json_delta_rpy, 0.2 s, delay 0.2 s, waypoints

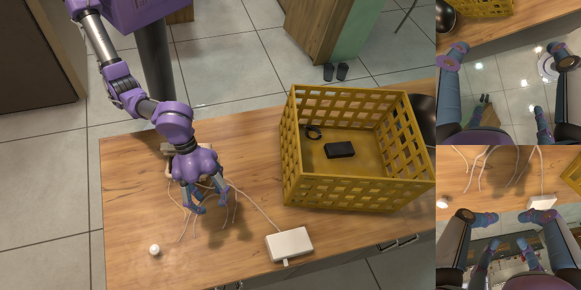R 819 -337 1061, 55 -4 -84, 80 32 51, 62, tips 0 -41 179, 41 0 179, 0 40 179, -40 0 179. L 349 361 1334, 36 -4 -93, 3 -100 5, 195, tips 0 110 179, 110 0 179, 0 -110 179, -110 0 179. Camera 1082 -556 1902, -39 36 -85, 66 75 2

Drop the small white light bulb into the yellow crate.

{"right": {"position": {"x": -29.0, "y": -94.2, "z": -40.0}, "rotation": {"roll": -3.5, "pitch": 0.3, "yaw": 0.2}, "grip": 0.31, "thumb": {"thumb_x": 0.0, "thumb_y": 0.1, "thumb_z": 0.0}, "index": {"index_x": 0.1, "index_y": 0.0, "index_z": -0.5}, "middle": {"middle_x": 0.0, "middle_y": 0.1, "middle_z": -0.5}, "ring": {"ring_x": 0.1, "ring_y": 0.0, "ring_z": -0.1}}, "left": {"position": {"x": -0.3, "y": 0.3, "z": -0.2}, "rotation": {"roll": 0.1, "pitch": 0.0, "yaw": 0.0}}}
